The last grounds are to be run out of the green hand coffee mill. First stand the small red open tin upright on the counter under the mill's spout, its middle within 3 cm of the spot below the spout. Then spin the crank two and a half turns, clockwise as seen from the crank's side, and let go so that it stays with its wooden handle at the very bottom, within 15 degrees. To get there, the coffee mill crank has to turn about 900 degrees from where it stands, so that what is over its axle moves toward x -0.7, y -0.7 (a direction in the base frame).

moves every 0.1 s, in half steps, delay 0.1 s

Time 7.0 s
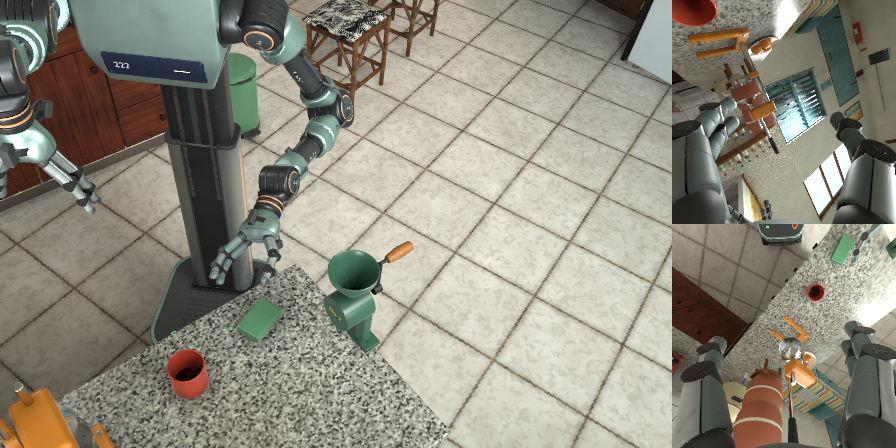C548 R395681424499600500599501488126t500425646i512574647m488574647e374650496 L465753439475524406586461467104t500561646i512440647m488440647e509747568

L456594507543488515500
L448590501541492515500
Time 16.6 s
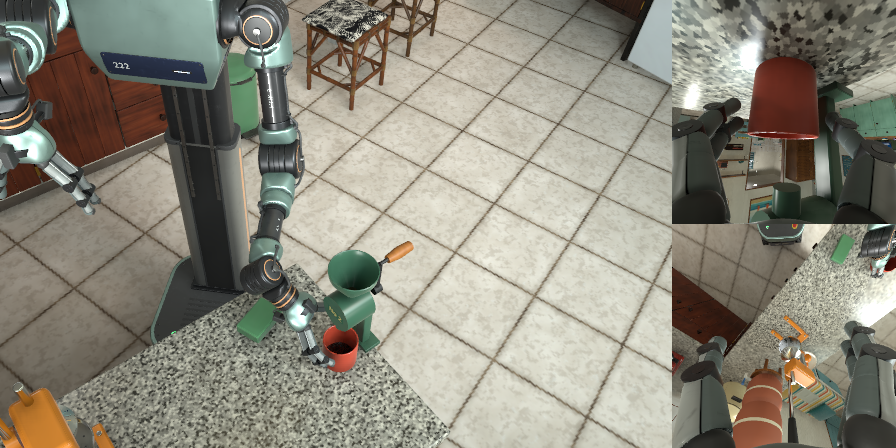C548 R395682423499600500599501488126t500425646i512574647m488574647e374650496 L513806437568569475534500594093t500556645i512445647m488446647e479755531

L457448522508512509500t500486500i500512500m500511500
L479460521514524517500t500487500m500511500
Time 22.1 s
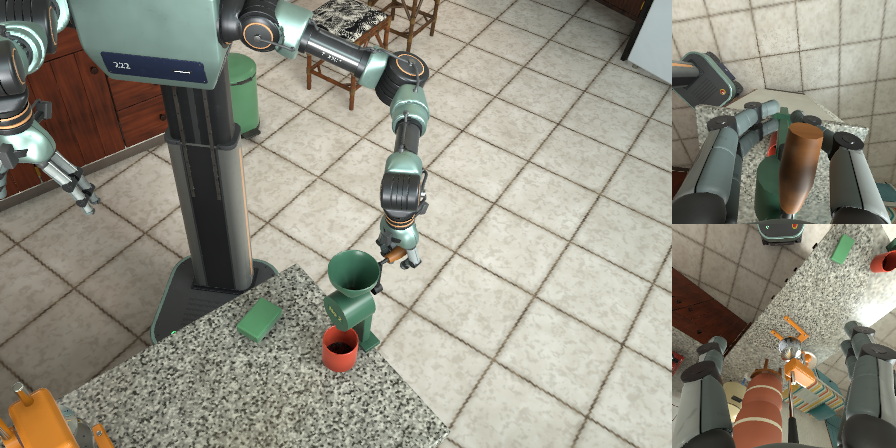C548 R395681423500600500599500488126t500425646i512574647m488574647e374650496 L547766464511599510568500427011t500515645i512487647m488487647e546701538

Lt500496500i500505500m500505500
Lt500496500i500505500m500505500
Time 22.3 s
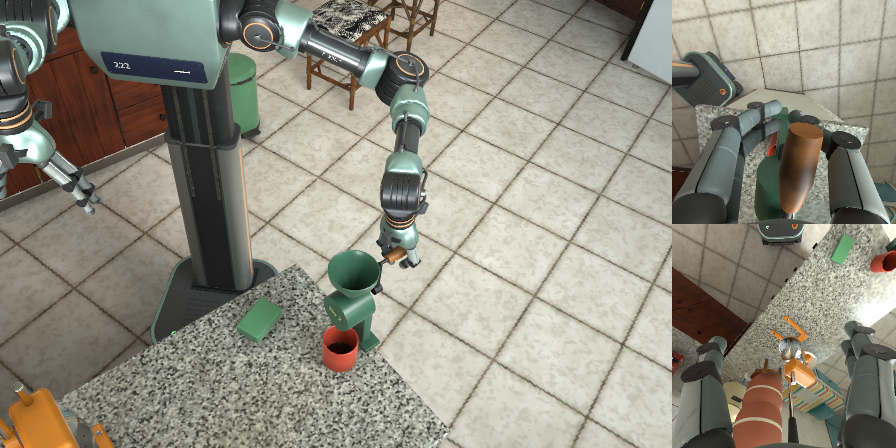C548 R395681424500600500599500488126t500425646i512574647m488574647e374650496 L547766464511599510568500427006t500513645i512490647m488490647e546701538

L495498509t500496500i500505500m500505500
L487508521504502501500t500496500i500503500m500503500
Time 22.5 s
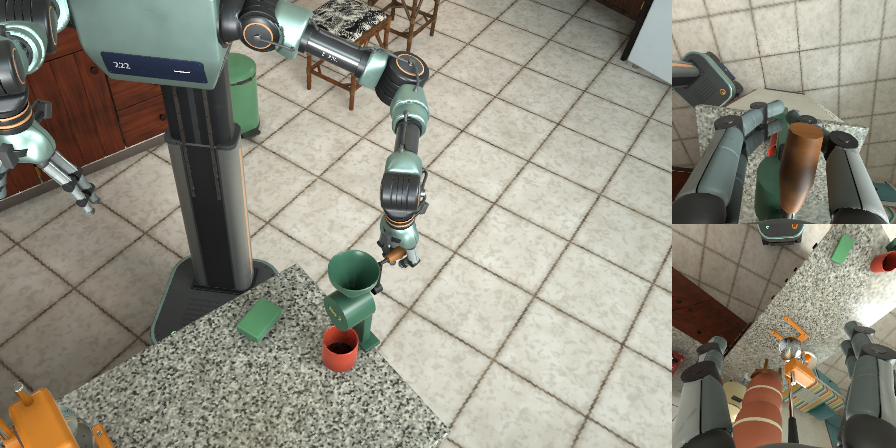C548 R395681424500600500599500488126t500425646i512574647m488574647e374650496 L547766464511599510568500427001t500510645i512493647m488493647e546701538

L478520537508502502500i500501500
L470534549511500505500t500494497i500505497m500506497
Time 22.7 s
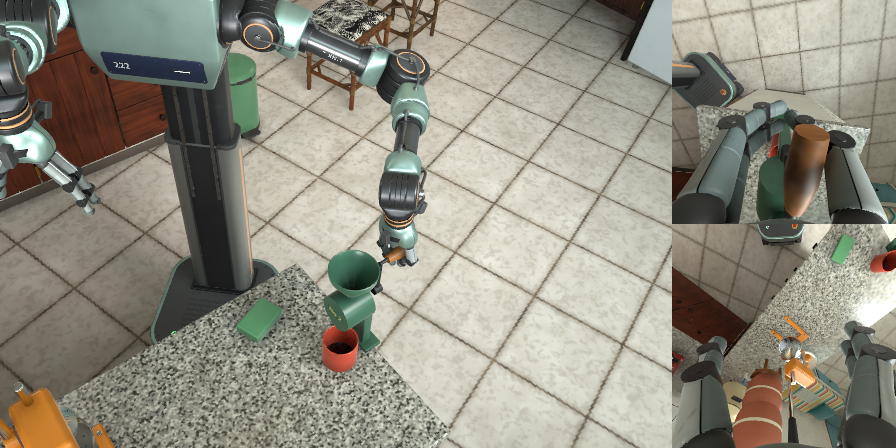C548 R395681423500600500599500488126t500425646i512574647m488574647e374650496 L546767466510599511568501426000t500508645i512495647m488495647e546700539

L463546558512500508500t500487493i500511494m500511494
L456562562511500512500t500481488i500516491m500517491
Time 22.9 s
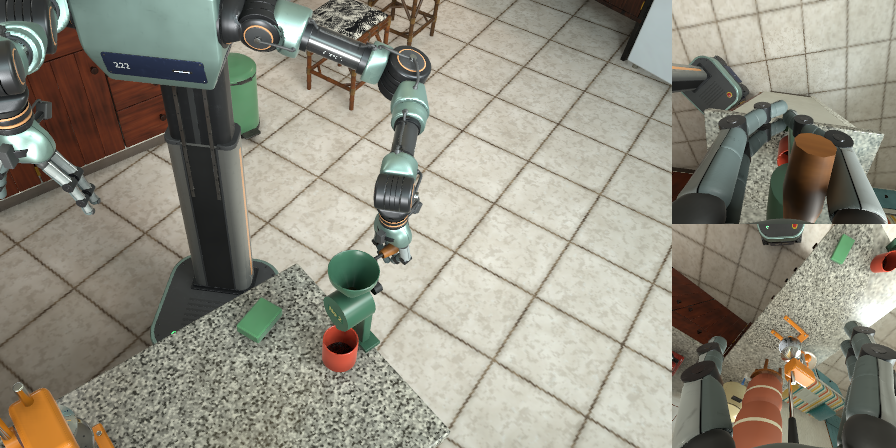C548 R395681423500600500599501488126t500425646i512574647m488574647e374650496 L543771470509598515567505426000t500507645i512496646m488496647e547699540

L458576556507498513500t500485492i500513494m500513494
L470590535500498513500t500492496i500507497m500507497
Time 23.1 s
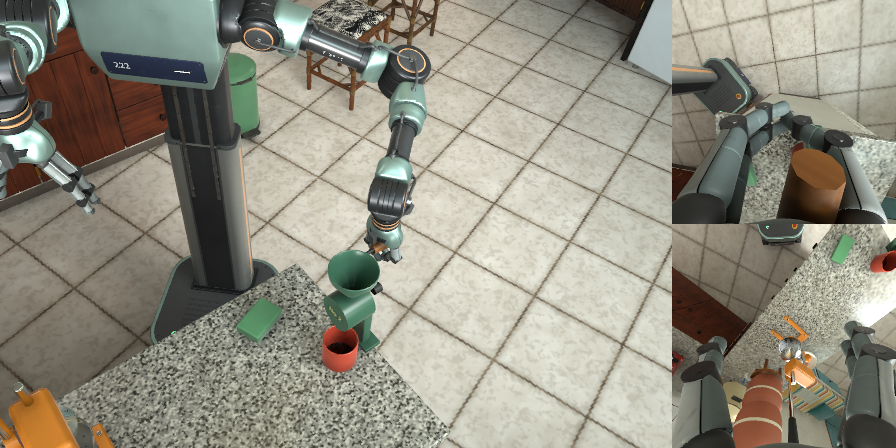C548 R395681423500600500599500488126t500425646i512574647m488574647e374650496 L539778477505598520567512427000t500504643i512499645m488499645e547700542

L486602512495498511500t500499500i500501500m500501500
L502600486489498509500t500502501i500498501m500498501
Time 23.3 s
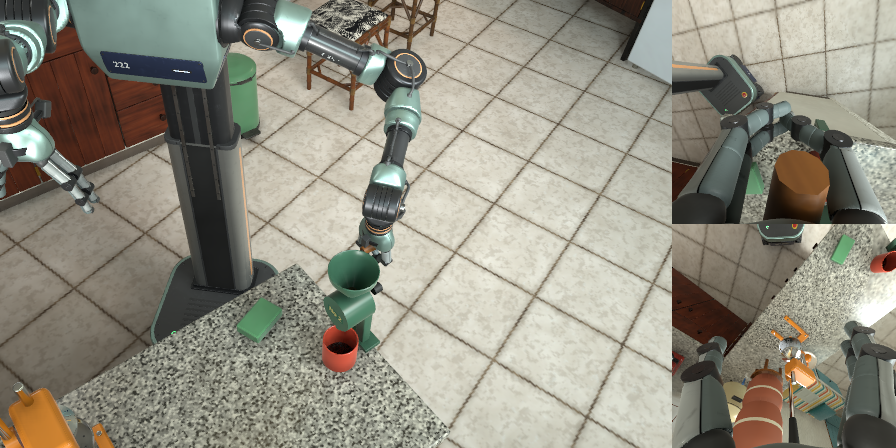C548 R395681424500600500599500488126t500425646i512574647m488574647e374650496 L535788481500598520567515427000t500504643i512499645m488499645e545708545

L517594465482498505500m500499500
L529574448477498501500t500501500
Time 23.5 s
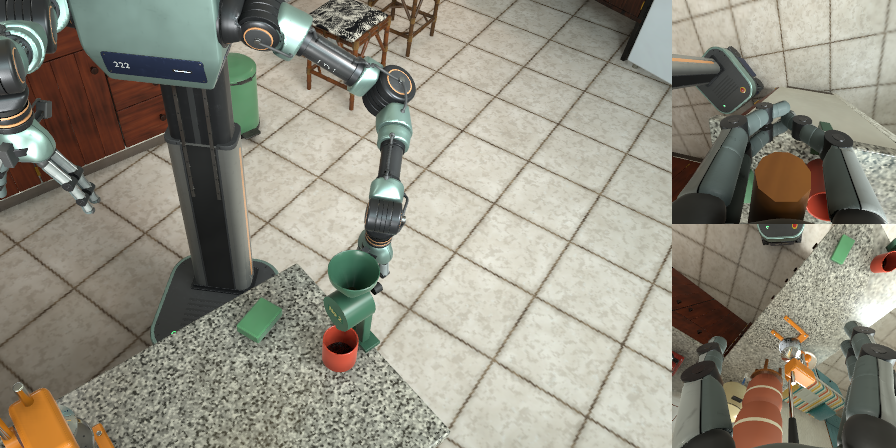C548 R395681424500600500599500488126t500425646i512574647m488574647e374650496 L535799480496599516567515427000t500505644i512498645m488498646e539719547

L542554433473498498500
L555520423472500496500
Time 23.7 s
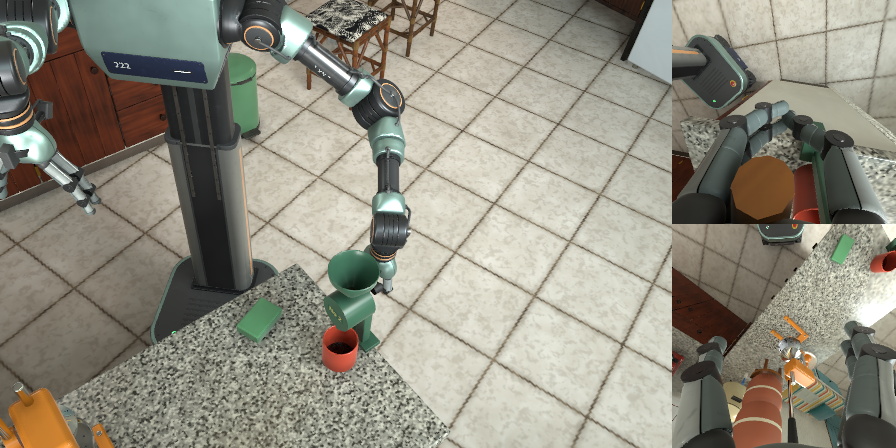C548 R395682423499600500599501488126t500425646i512574647m488574647e374650496 L538808474495600508568510427000t500506644i512497646m488497646e534726545

L560492420475500494500i500501500
L562470423476500490500
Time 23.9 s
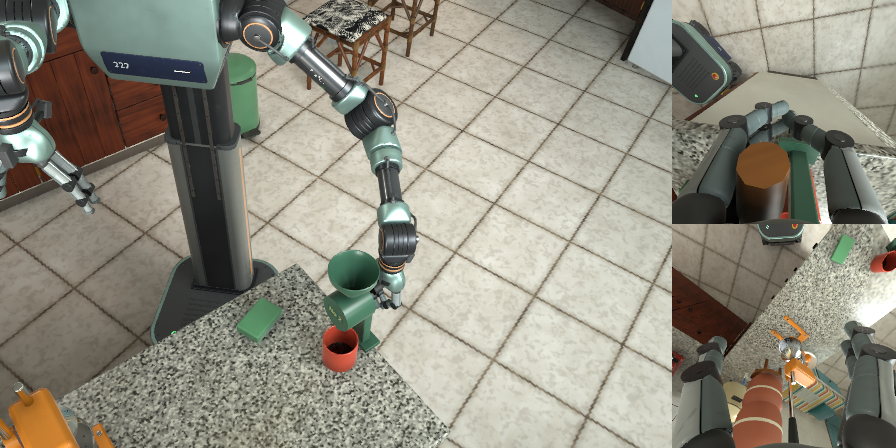C548 R395681424500600500599500488126t500425646i512574647m488574647e374650496 L544811465496600498568501426000t500506644i512497646m488497646e531729541

L558454428478500489500m500501500
L551432438483500488500t500499500
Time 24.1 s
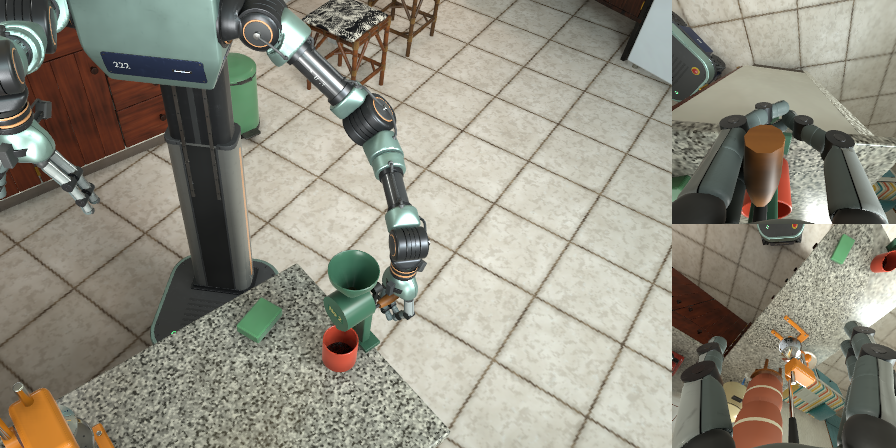C548 R395681424500600500599500488126t500425646i512574647m488574647e374650496 L551809456499599489568493427000t500506644i512497646m488497646e530729536

L541414450487500488500
L529400467494498486500
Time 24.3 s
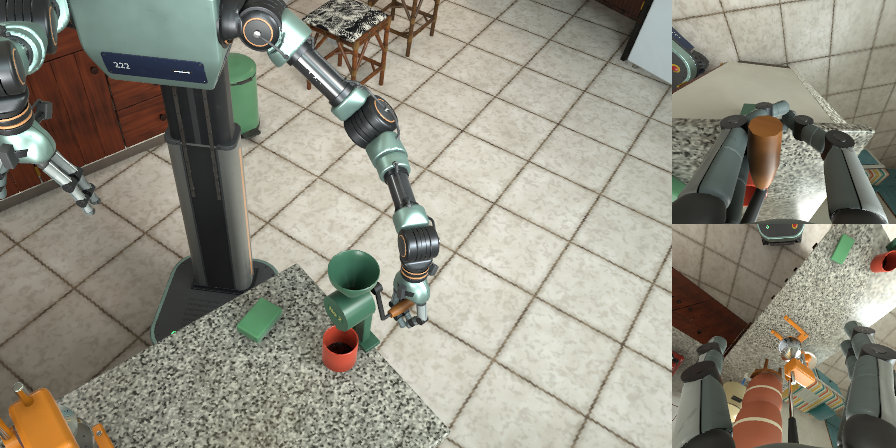C548 R395682423499600500599501488126t500425646i512574647m488574647e374650496 L557803449502598483567486427000t500506644i512498646m488497646e531726533

L515392484500498487500
L502390501507498490500
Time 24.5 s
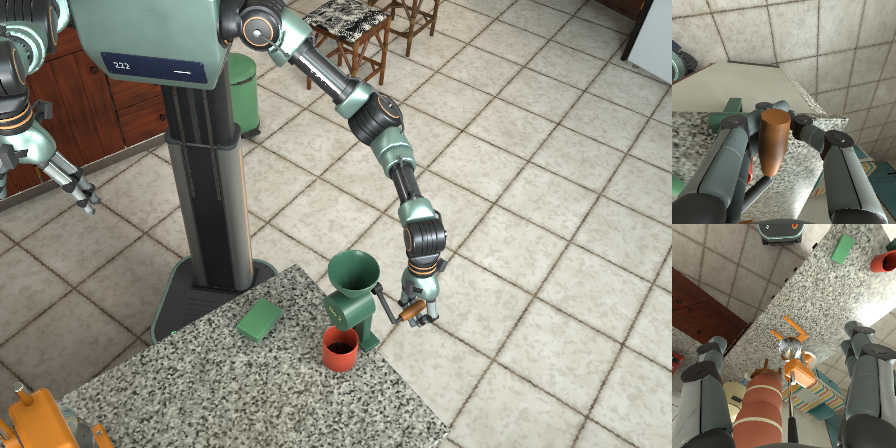C548 R395681423499600500599501488126t500425646i512574647m488574647e374650496 L561792444508598480566480428000t500506644i512497646m488497646e534722532

L490396520515496492500m500502499
L471406541522496496500t500493497i500505498m500506498
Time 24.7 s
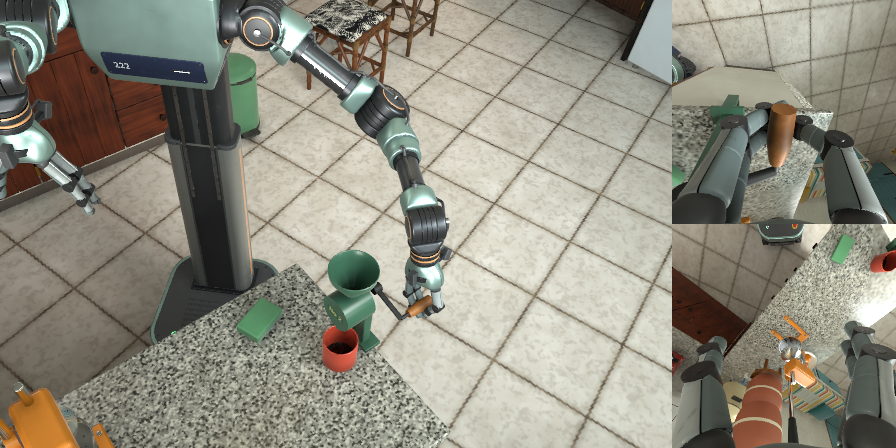C548 R395681423499600500599501488126t500425646i512574647m488574647e374650496 L561781443512598482566479428000t500507645i512497646m488496646e537718532

L453432565525498499500t500481491i500510495m500511495
L437458587529498503500t500474486i500515492m500516492
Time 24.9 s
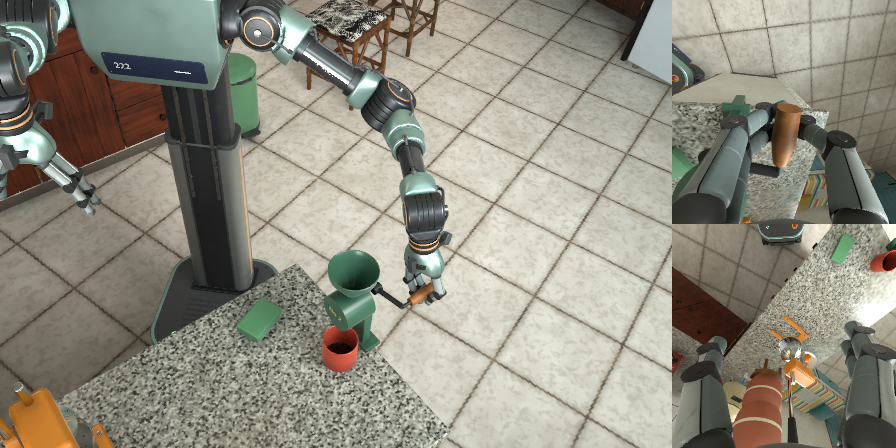C548 R396682423499600500599501488126t500425646i512574647m488574647e374650496 L560771446514598489567482428000t500512646i512498646m488498646e540713532

L435484595528498504500m500514492
L440512592525500508500i500514492
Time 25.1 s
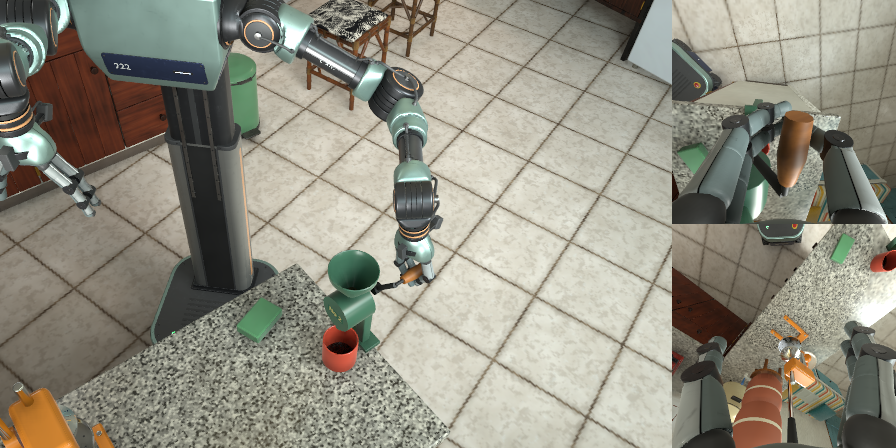C548 R395682423499600500599501488126t500425646i512574647m488574647e374650496 L553766455514599500567490427000t500505644i512500645m488500645e543707536

L449536585522500511500t500481489
L454556576519500512500
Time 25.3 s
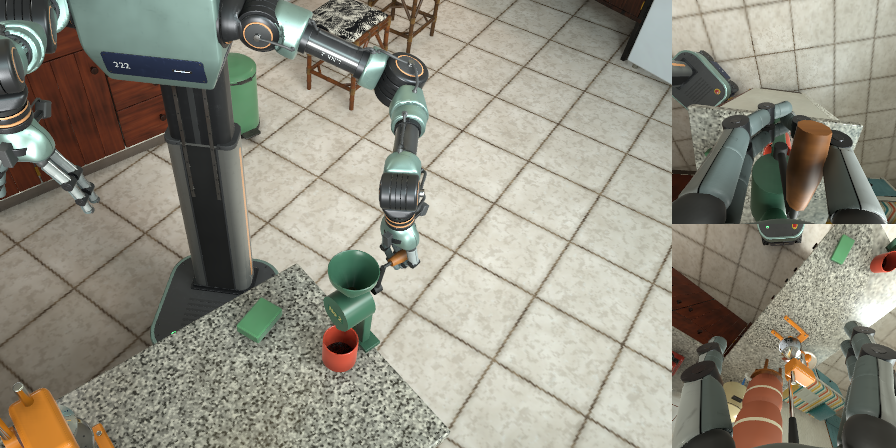C548 R395681424500600500599500488126t500425646i512574647m488574647e374650496 L546767465512599509567499426000t500504644i512500645m488501645e546701539

L454568567515500513500i500513493
L456580555508498515500t500485491i500511494m500511494
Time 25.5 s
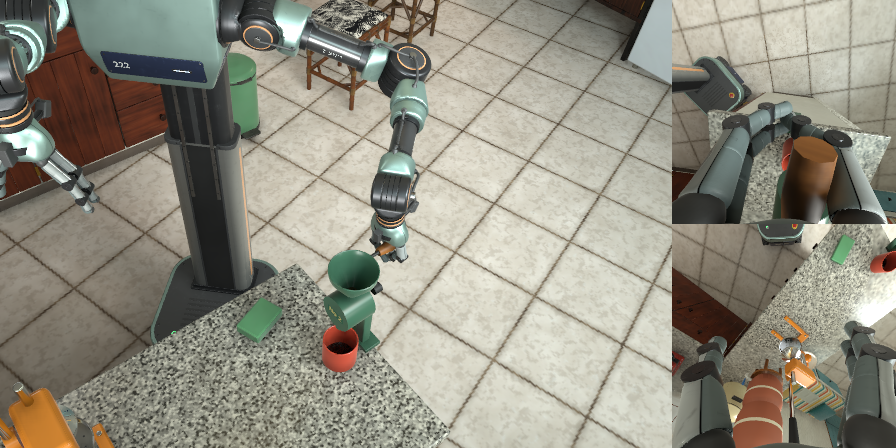C548 R395681424500600500599500488126t500425646i512574647m488574647e374650496 L542773473508598517567507426000t500504644i512501644m488501645e547698541

L469586539502498513500t500491495i500505497m500506497
L485600516496498511500t500498499i500499500m500499500
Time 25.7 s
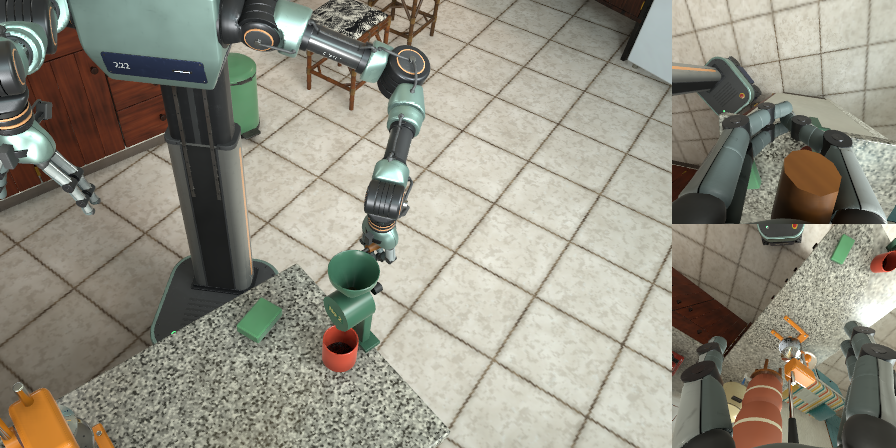C548 R395682423500600500599500488126t500425646i512574647m488574647e374650496 L537782479503598520567513427000t500504644i512501644m488501645e547702543

L501600490489498509500t500501500i500497501m500497501
L514596467482498505500t500501500m500497501
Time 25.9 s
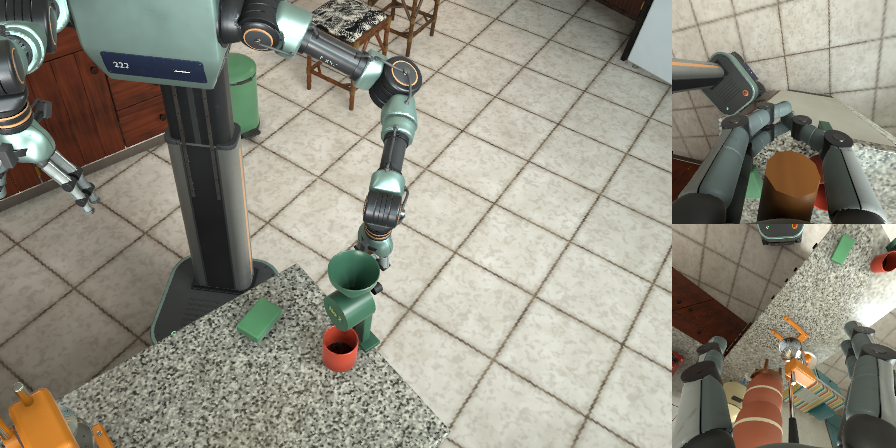C548 R395681424500600500599500488126t500425646i512574647m488574647e374650496 L535793481498598519567516427000t500505644i512499645m488500645e542713546

L529580448477498501500
L542550433473500498500
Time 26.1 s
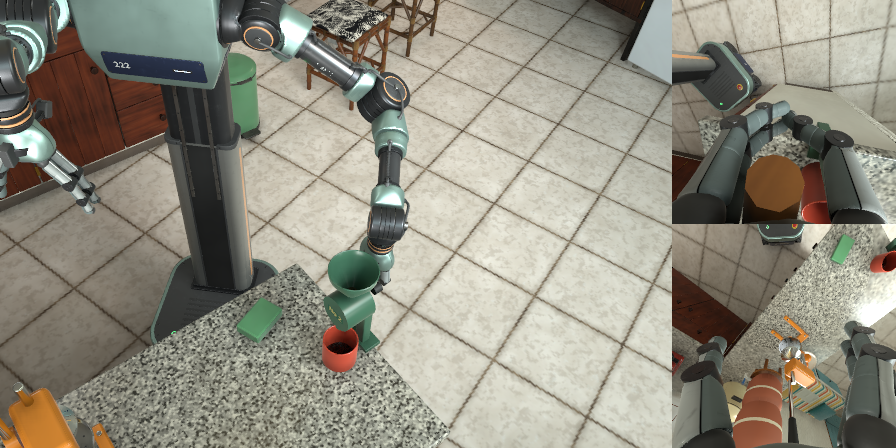C548 R395681424500600500599500488126t500425646i512574647m488574647e374650496 L536804477495599513567513427000t500506644i512498645m488498646e537723546

L553524422472500496500m500501500
L561494418473500494500m500501500
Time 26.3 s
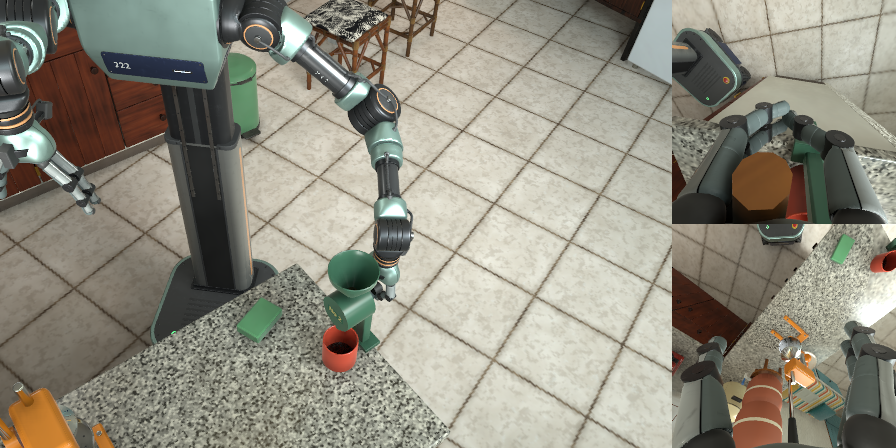C548 R395682423500600500599500488126t500425646i512574647m488574647e374650496 L540811470495600504567506426000t500507644i512498645m488497646e532728544

L562472421475500492500
L560452427478500489500
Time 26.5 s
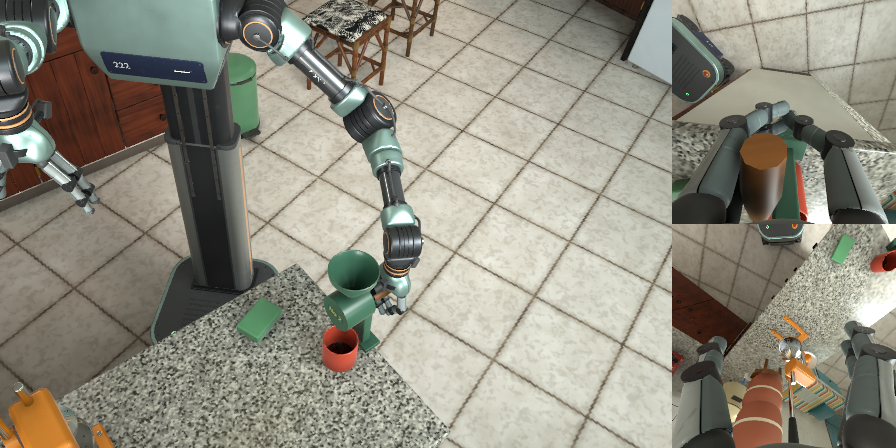C548 R395681424500600500599500488126t500425646i512574647m488574647e374650496 L547811461497600494568498426000t500507644i512498645m488498646e531729539

L551438436483500488500m500501500
L540418452487500488500t500499500i500500501
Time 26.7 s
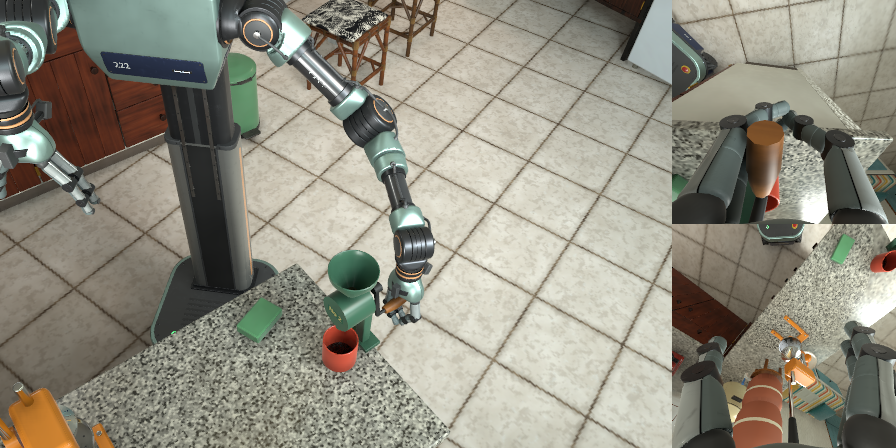C548 R395682423500600500599500488126t500425646i512574647m488574647e374650496 L554807452500599486567489427000t500507644i512498645m488498646e531728534

L529402467492498485500
L517392484500498487500i500501500m500502499
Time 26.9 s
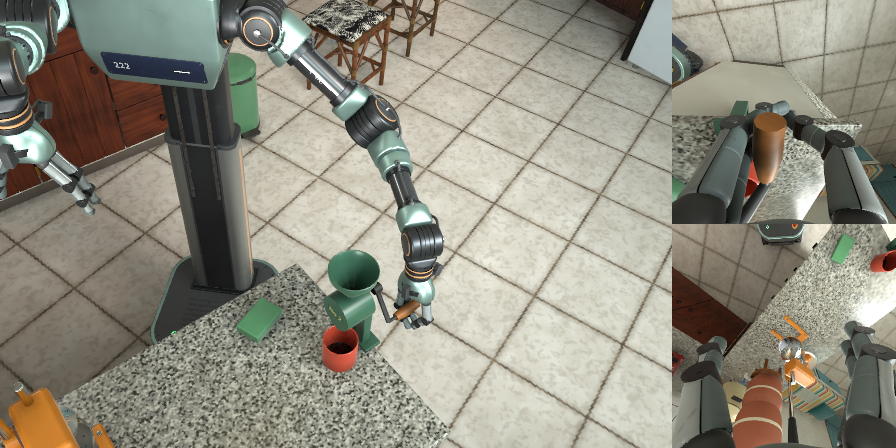C548 R395682423499600500599501488126t500425646i512574647m488574647e374650496 L559798446504598481566483427000t500507644i512498645m488497646e532725532

L504392499507498490500
L488392517515496492500
